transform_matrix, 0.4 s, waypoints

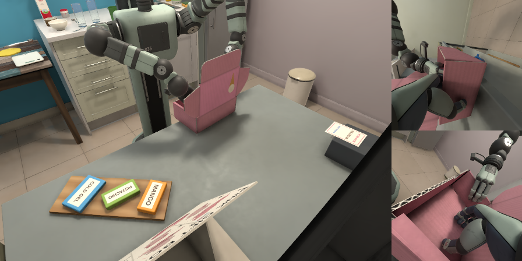R 519 23 835, 7 2 -100, -18 98 1, 46, tips 12 12 104, 17 72 105, 3 70 105, -10 71 103. L 488 160 858, 53 2 -85, -17 98 -8, 16, tips 14 -30 102, 18 -60 105, 3 -58 106, -11 -56 102. Base. Camera 1153 -326 1379, -68 35 -65, 47 88 -3
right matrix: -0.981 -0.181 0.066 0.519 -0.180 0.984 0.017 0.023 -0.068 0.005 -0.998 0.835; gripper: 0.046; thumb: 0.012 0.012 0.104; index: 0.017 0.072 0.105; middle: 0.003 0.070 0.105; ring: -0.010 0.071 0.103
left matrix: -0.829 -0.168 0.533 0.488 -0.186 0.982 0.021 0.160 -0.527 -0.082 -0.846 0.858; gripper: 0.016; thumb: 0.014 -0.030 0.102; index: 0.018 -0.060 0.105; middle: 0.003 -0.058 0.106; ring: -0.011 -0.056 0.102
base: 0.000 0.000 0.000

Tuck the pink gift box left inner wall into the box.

right matrix: -0.982 -0.179 0.055 0.519 -0.178 0.984 0.014 0.020 -0.056 0.004 -0.998 0.820; gripper: 0.049; thumb: 0.013 0.009 0.105; index: 0.018 0.070 0.106
left matrix: -0.825 -0.175 0.537 0.492 -0.193 0.981 0.024 0.163 -0.530 -0.084 -0.844 0.860; gripper: 0.001; thumb: 0.015 -0.050 0.093; index: 0.017 -0.044 0.100; middle: 0.003 -0.045 0.101; ring: -0.010 -0.054 0.101
